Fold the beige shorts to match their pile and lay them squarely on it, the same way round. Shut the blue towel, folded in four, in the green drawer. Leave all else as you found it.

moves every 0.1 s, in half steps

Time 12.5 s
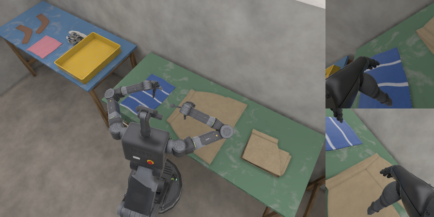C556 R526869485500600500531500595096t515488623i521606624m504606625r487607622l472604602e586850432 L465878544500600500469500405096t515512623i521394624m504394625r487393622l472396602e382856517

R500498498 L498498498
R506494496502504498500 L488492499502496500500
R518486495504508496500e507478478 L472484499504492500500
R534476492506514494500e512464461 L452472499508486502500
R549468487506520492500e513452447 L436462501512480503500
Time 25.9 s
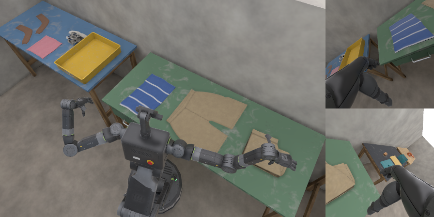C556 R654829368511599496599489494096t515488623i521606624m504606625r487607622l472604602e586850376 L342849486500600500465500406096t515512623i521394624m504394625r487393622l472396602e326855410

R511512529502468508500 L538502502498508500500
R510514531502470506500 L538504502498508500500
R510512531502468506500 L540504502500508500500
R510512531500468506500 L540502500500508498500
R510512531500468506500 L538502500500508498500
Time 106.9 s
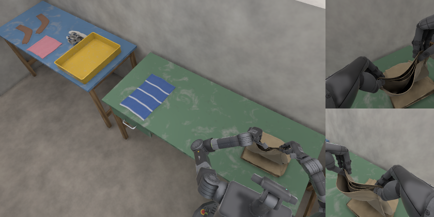C556 R661829390462587532534481592000t517537625i522551626m505547626r488547622l473548610e705842300 L631832407533594499445519418000t515463624i521450626m504454625r487454622l472451609e541842398

R491524485 L491524485
R493520488498500500500 L491520487
R495514490498500500500 L493514490498500500500
R494510492 L494510492
hold
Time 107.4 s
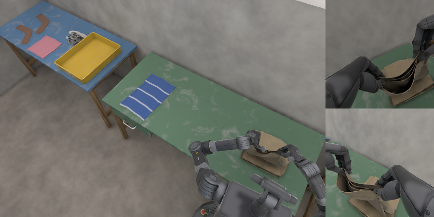C556 R660834387461587531534482592000t517537625i522550626m505547626r488547622l473548610e705845297 L629837405533595498445517418000t515463624i521450626m504454625r487454622l472451609e538844396

hold
L500500500
hold
R500498498
hold
hold
hold
L500500500
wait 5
R498494496 L498494496
R496490492 L496490492
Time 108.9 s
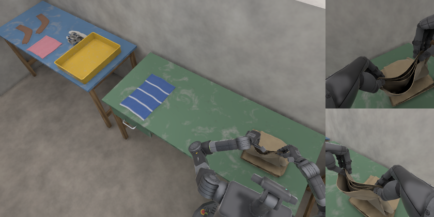C556 R660835387461587531534482593000t517537625i522551626m505547626r488547622l473548610e705845297 L630838405532595498445517418000t515463624i521450626m504454625r487454622l472451609e538844396

R495484488 L495482488502500500500
R493480486 L493480486
R491476484502500498500 L493476486
R491474482 L491476484
R491474482 L491476484502500498500
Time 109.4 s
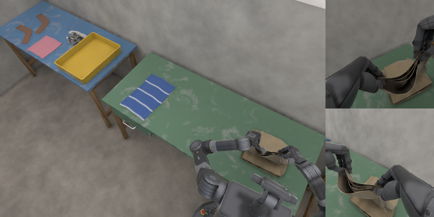C556 R658830384462587532534481592000t517537625i522551626m505547626r488547622l473548610e706843298 L628833401533595499445518418000t515463624i521450626m504454625r487454622l472451609e540842397

R493474482502500500500 L491476484
R491476482 L493474484
R491476482 L493474484
R491476482 L493476484e507480512
R491474484502498500500 L491476484502500500500e501474516
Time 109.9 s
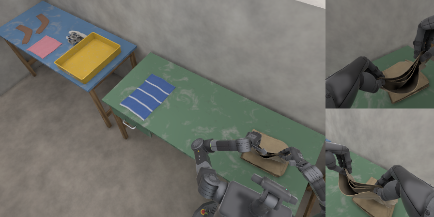C556 R656824380462587532534480592000t517537625i522551626m505547626r488547622l473548610e707841299 L626827398533594500445519418000t515463624i521450626m504454625r487454622l472451609e542839399

R493476484 L491478485e497472516
R493480486 L493480486e497476516
R495484488500500498500 L497484490e495476514
R494490492 L496488492e493478512
R496492496 Le494486508
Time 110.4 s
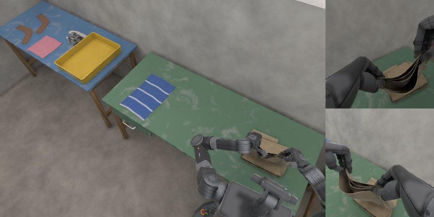C556 R655820377463587533533479592000t517537625i522551626m505547626r488547622l473548610e708839301 L625823395533594501446520419000t515463624i521450626m504454625r487454622l472451609e541833402

L498498498500500498500
hold
hold
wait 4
R500502498 L500500498
R500512498e502512498 L500510498e508518498
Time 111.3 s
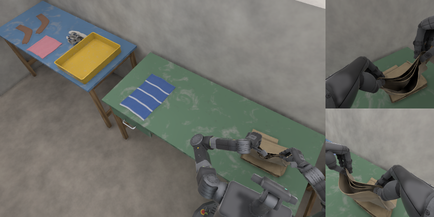C556 R655820377463587533533479592000t517537625i522551626m505547626r488547622l473548610e708839301 L625823395534594501446521419000t515463624i521450626m504454625r487454622l472451609e541833402

R500526498e502528500 L500528498e514544495
R498544500e502546500 L498546500e514564493
R498554500e500554496 L500556500e513570491
R500554500e502552496 L500554500e510566495
R500546500e504548500 L500548500e514560499
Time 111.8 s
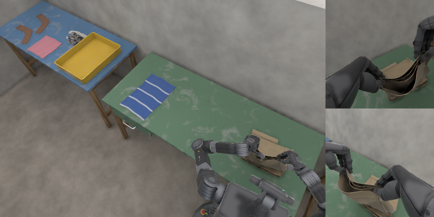C556 R655831377463587533533479592000t517537625i522551626m505547626r488547622l473548610e708849300 L625834395534594501446521419000t515463624i521450626m504454625r487454622l472451609e543847401

R500542500e504546506 L498542500e516556501
R498542500e504546508 L498542498e520558501
R498534498e505540514 L498534498e526552503
Re507524514 Le528536503
L500504498
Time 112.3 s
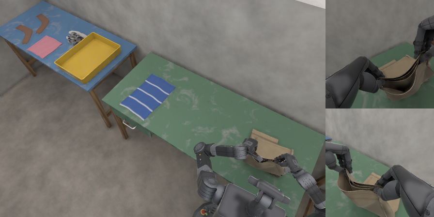C556 R655840376463587533533479592000t517537625i522551626m505547626r488547622l473548610e709859303 L625843395534594501446521419000t515463624i521450626m504454625r487454622l472451609e548860401

hold
hold
hold
hold
hold
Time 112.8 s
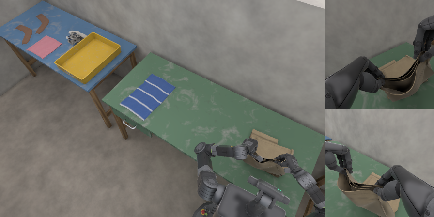C556 R655839376463587533533479592000t517537625i522551626m505547626r488547622l473548610e709858303 L625842395534594501446521419000t515463624i521450626m504454625r487454622l472451609e549860401

hold
hold
hold
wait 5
R506500508 L504500508
R511502519500500502500 L509502518500500502500e487488509
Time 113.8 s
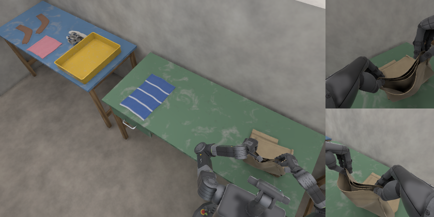C556 R655840377463587533533479592000t517537625i522551626m505547626r488547622l473548610e709858303 L626843395534594501446521419000t515463624i521450626m504454625r487454622l472451609e549860401

R515502529 L513502529e479476515
R516502535498500502500 L516502533498500502500e473468519
R518502539 L518502535e475470517
R522502539498500500500 L518502537498500500500e485478511
R522504539498500502500 L520502539498500500500
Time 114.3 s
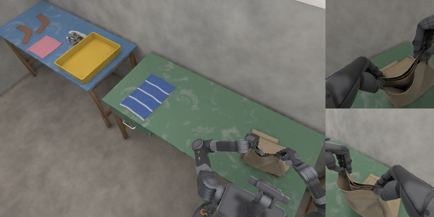C556 R659841385461587532533481592000t517537625i522551626m505547626r488547622l473548610e709858305 L629843403533595500445519418000t515463624i521450626m504454625r487454622l472451609e544854405

R522504541 L520504539498500502500
R522508541498500502500 L520508539496500502500
R524510541496500502500 L520510537496500502500
R522512539494500502500 L520514537496500504500
R522514539494500502500 L520516537496500504500
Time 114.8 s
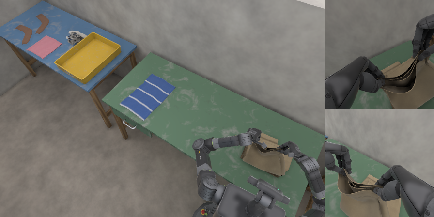C556 R665843396460587528533486593000t517537625i522551626m505547626r488547622l473548610e707858309 L635846414530595496445514418000t515463624i521450626m504454625r487454622l472451609e545853405

R522516539494500502500 L520518537494500504500
R522518537494500502500 L520518535494500504500
R520520537494500502500 L522518535494500504500
R520520537494502502500 L520518535496500504500
R520520535494502504500 L518520533496500504500
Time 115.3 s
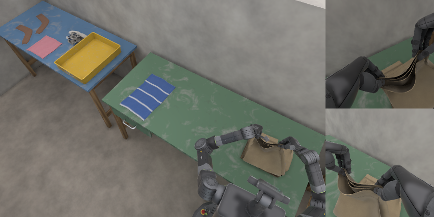C556 R670848405458588523533491594000t517537625i522551626m505547626r488547622l473548610e706857313 L640850422527596491444508418000t515463624i521450626m504454625r487454622l472451609e549853405

R520522533494500504500 L518522531494498504500
R518524533494500502500 L518524531494500504500
R518528533494500502500 L518526531494500504500
R518528533494500502500 L516528531494500504500
R518530531492500504500 L517528529494498504500
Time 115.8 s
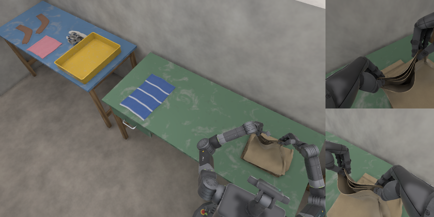C556 R675855414456588517533498594000t517537625i522550626m505547626r488547622l473548610e703856318 L645858430523596485444501417000t515463624i521450626m504454625r487454622l472451609e553853405

R518528531492502504500 L517528529494500504500
R518530531494502502500 L517528529494500504500
R517532529494500502500 L517530527494500504500
R517532529492500502500 L515530527496500504500
R515532529492500504500 L515532525494500506500
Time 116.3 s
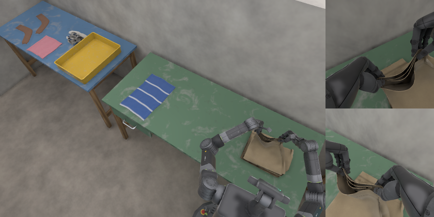C556 R680863422454588511533506594000t517537625i522550626m505547626r488547622l473548610e700855323 L649865437520596480444494417000t515463624i521450626m504454625r487454622l472451609e557853404

R515532527494500504500 L515532525494500506500
R515536525494500502500 L513534523494498506500
R515538523492502502500 L513534523494498504500
R513536525492502502500 L513534523494500504500
R513536525492500504500 L513534523494500504500
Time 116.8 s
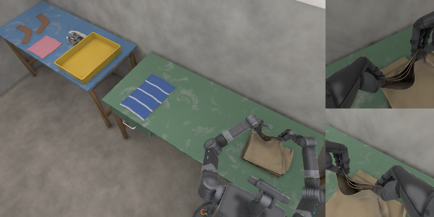C556 R684873428452587505534513593000t517537625i522550626m505547626r488547622l473548610e697854328 L652874443515595474444486418000t515463624i521450626m504454625r487454622l472451609e563852403

R513536525492500504500 L513534523494500504500
R513538523492500502500 L513536523494500506500
R513536523492500502500 L513534521494500506500
R513536519492500502500 L511534519494500506500
R509534516494500504500 L509532516494500504500
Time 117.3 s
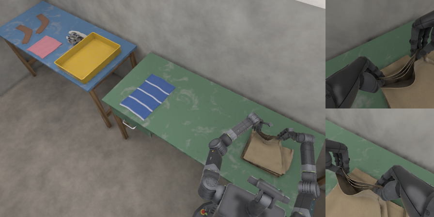C556 R687882434449586498533521592000t517537625i522550626m505547626r488547622l473548610e692850335 L655883449511594468445479419000t515463624i521450626m504454625r487454622l472451609e571849402

R507530514494502502500 L507528514494500504500
R507524512 L505522512
R505518510496500500500 L506516508498498502500
R504510506 L502510504
hold
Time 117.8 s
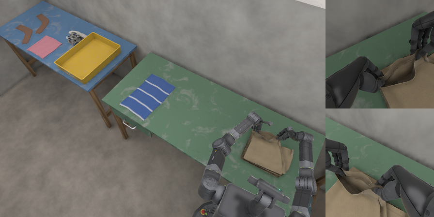C556 R688887437448585496533525591000t517537625i522550626m505547626r488547622l473548610e687846340 L657888451509593465446475419000t515463624i521450626m504454625r487454622l472451609e576847401

hold
hold
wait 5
R498496498e506506498 L500496500e498500506
Re510514497 Le498506508
Re512522499 L498496498e497516510
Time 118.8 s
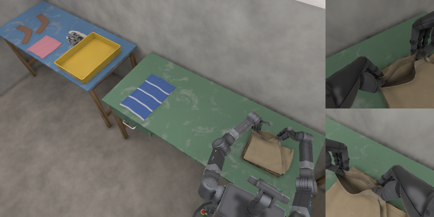C556 R688887436448586496533524591000t517537625i522550626m505547626r488547622l473548610e688847340 L657888451510593465446476419000t515463624i521450626m504454625r487454622l472451609e576847402

Re512526499 Le495522512
R500496498e514530501 L498496498e497526514
Re518534501 Le497528516
Re518536503 Le499532516
Re518540505 Le499534518
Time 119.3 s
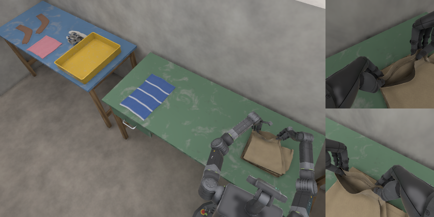C556 R688887436448586496533524591000t517537625i522550626m505547626r488547622l473548610e692855340 L657888451510593466446476419000t515463624i521450626m504454625r487454622l472451609e575854405

R498494498e520540507 Le501536520
Re520540507 Le501536520
R498496498e520540509 Le503536520
Re517538511 Le503534520
Re517536511 Le503532520
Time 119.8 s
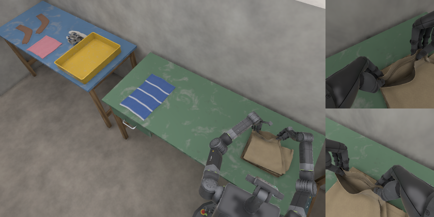C556 R688887436448586496533524591000t517537625i522550626m505547626r488547622l473548610e697865342 L657888451510593466446476419000t515463624i521450626m504454625r487454622l472451609e575864410

Re515532511 Le505530518
R500500498e513530511 Le505526516
Re511526511 Le505522514
R498500498e510522509 L498500498e503520512
R498500500e506516506 L498502498e504516508
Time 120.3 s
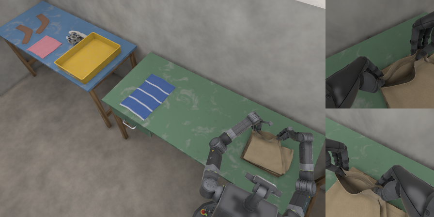C556 R688887436448586496533524591000t517537625i522550626m505547626r488547622l473548610e700872344 L657888451510593466446476419000t515463624i521450626m504454625r487454622l472451609e576870415

Re504510504 Le504510504
hold
hold
hold
hold
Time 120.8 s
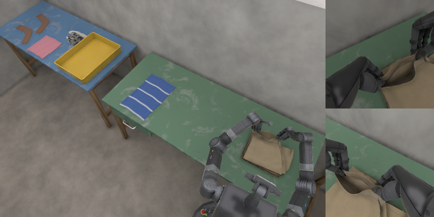C556 R688887436448586496533524591000t517537625i522550626m505547626r488547622l473548610e701873345 L656888451510593465446476419000t515463624i521450626m504454625r487454622l472451609e576871415

hold
R500502500496500500500 L500504502498500502500
R500506502494502500500 L502506504494500504500
R500510504490504499500 L502510506490498505500
R502514506486504501500 L502512506488496507500
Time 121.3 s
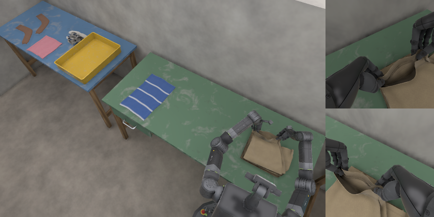C556 R689889437448585493534529589000t517537625i522550626m505547626r488547622l473548610e700872346 L657889452507592461447470420000t515463624i521450626m504454625r487454622l472451609e578870415

R502514508482504501500 L502514508487496509500
R502514508482504501500 L501514510487496509500
R502514506482504501500 L504514508485498509500
R504514506482502501500 L502514506485498509500
R504514508484502503500 L504512506485500509500
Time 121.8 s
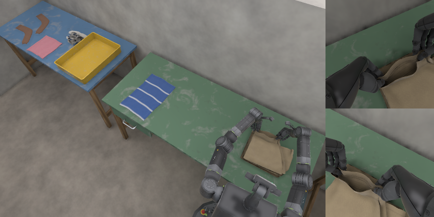C556 R689892439447582481536543583000t517537625i522550626m505547626r488547622l473548610e694865353 L657893454501587450452456424000t515463624i521450626m504454625r487454622l472451609e585864413

R502516508484500505500 L502512506487500509500
R504514508486500505500 L504512504488500507500
R502510504488500505500 L502510502490500505500
R498506498492500502500e440428529 L502506502494500504500
R498504494e463456516 L498502500498500504500e548438466
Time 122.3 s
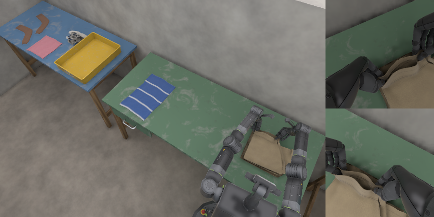C556 R690895440443578472534553578000t517537625i522550626m505547626r488547622l473548610e681849361 L658895455497581442455447428000t515463624i521450626m504454625r487454622l472451609e595852408

Re484484505 Le536452472
R500500496
L498500498500498500500
hold
hold
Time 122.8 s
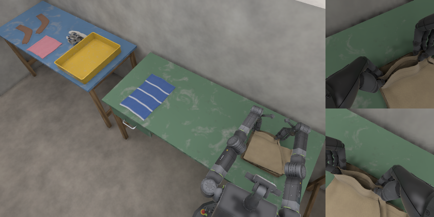C556 R690895440444578472534553578000t517537625i522550626m505547626r488547622l473548610e679846362 L658895455496581442456446428000t515463624i521450626m504454625r487454622l472451609e600846404

hold
R500498502504500498500t504540478i496476487m501488493l499501500e535542488 L502498502504502498500t505461479i497524487r500499500l500499500e475536523
R500498502506500494500t502528486i498486493m500497496r499507501l498507501 L500498502510502497500t503473488i498513494m501501497r500492501l499493501e450568539
R502502498508498492500t499502498i499507500m500514500r499517501l498515501 L498502500512502497500t501498498i500492500m500488501r498480502l498482502
R500498498510498493500t498483500i499522500m500524500r499525500l500526500 L498498498512502497500t500518501i500478500m500471503r500475500l500475500
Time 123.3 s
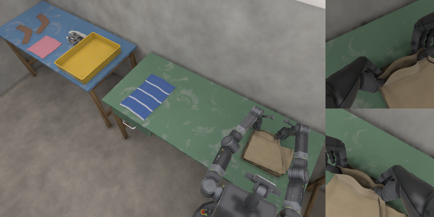C556 R690895441447581475535548580001t517538623i523555626m504555625r487558623l471559611e687856358 L658896456497585447454452425000t515461623i521445626m504447625r486441623l470440611e593855410

R498498500510498493500t497478501i499521500m500521500r500519500 L500496500512502497500t500523501i501479500m500476501r500483499l501479499
R500498502510498493500t498479501i498520499m500516500r501509499 L502498502512502497500t500522501i500480499m501485498r502492498
R500498504510498493500t499491500i499508499r501506499l501506499 L502500502510502497500t500509500i500492499m501494498r501494499l501495499
R502496504510498493500t500499500 L502498502510502497500t500501500m500497499
R504496508508498492500i500499500 L506496508512502497500i500501500
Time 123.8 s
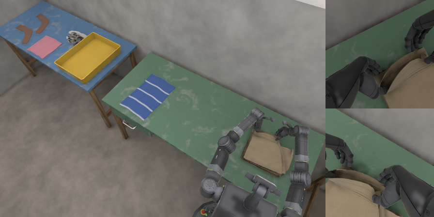C556 R691895442453586482537538585043t515518624i521576625m504575625r488575621l472578609e691862355 L659895457499590456451461422043t515482624i521424625m504425625r488425621l472423609e588861412

R507496516509500490500 L509496515514502497500
R509496520511500491500 L513494519512502497500
R511496521511498491500 L513496521512502497500
R511494521510498493500 L513494521512500497500
R511494521510498493500 L511494519514500497500
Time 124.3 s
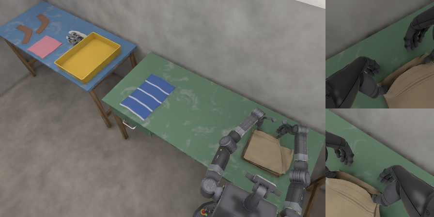C556 R694895448459591488538529588041t515518625i521575625m504575625r488575621l472578609e690860356 L663895463500594465450470419042t515481624i521425625m504425625r488424621l472423609e590859411

R509494518511500491500 L511492517514500495500
R509494516511500491500 L511494515512502497500
R507492516511500491500 L509494515512502497500
R509490513509500490500 L507490512512502497500
R512476499507502490500 L495476510512500497500
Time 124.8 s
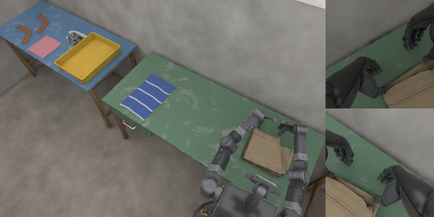C556 R697893452467594495540519590041t515518625i521575625m504575625r488575621l472578609e689859357 L665893467503597476448481417042t515482624i521425625m504425625r488424621l472423609e591858411

R515458485505504488500 L486458505510498499500
R521444473505506484500e541498474 L478444501512498499500
R520438467505508482500 L474438497514498499500
R520436459505508480500 L468438492516496499500e455498522
R516436453505508478500 L465436486516496499500
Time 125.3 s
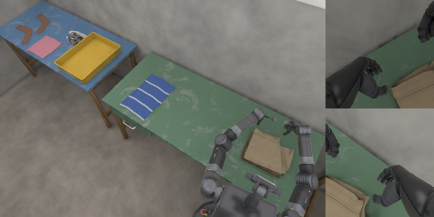C556 R702881446479598501546509588041t515518625i521575625m504575625r488575621l472578609e698859350 L660881468504599486449490414042t515482624i521425625m504425625r488424621l472423609e583859415

R513440443503506484500 L459440476512498501500
R507444436501504490500 L456444470
R504448428498500494500 L450450461504500502500
R498454422498498494500 L448452455
R496456416498498496500 L445456449502500502500
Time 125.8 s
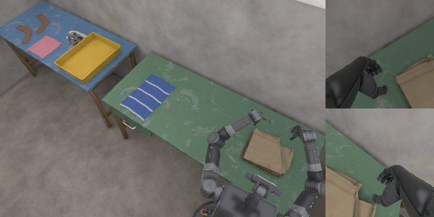C556 R704867429490599503549503587041t515518625i521575625m504575625r488575621l472578609e708859341 L648867459504600493450496413042t515482624i521425625m504425625r488424621l472423609e571859419

R494456416498500496500 L445456449502502502500
R494458416498500496500 L445458449504502502500
R492458415498500496500e532488458 L445458447e457490510
R494458416498498496500e532480454 L445458447502500502500e449474509
R494456416498498494500e535466446 L445456447502500502500e441458509
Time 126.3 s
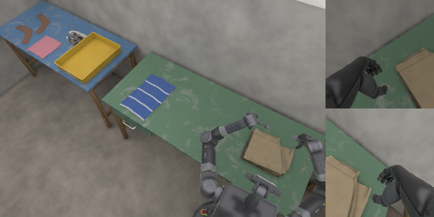C556 R703857408494600503549501587041t515518625i521575625m504575625r488575621l472578609e717858330 L635857447503600497450499413042t515482624i521425625m504425625r488424621l472423609e560857421

R492456415498498494500e535454438 L445456447502500502500e438448507
R492458415498500496500e533446434 L445458449502500502500e438446503
R494460420498500496500e530444431 L446458451502500502500e440444499
R494460424498500496500e524444433 L450460451502500502500e442442493
R496464430498500496500e517448437 L454464456502502502500e448448491
